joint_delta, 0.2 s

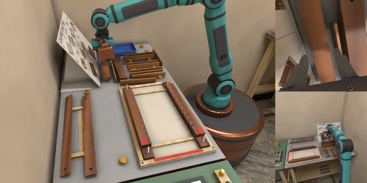R joints 1 16 89 1 75 -95, 813 -7 67, -1 1 -100, -100 -7 1, 48. Camera 794 966 607, -13 -77 -62, -99 16 2

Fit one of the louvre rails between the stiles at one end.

R501501500498497500500
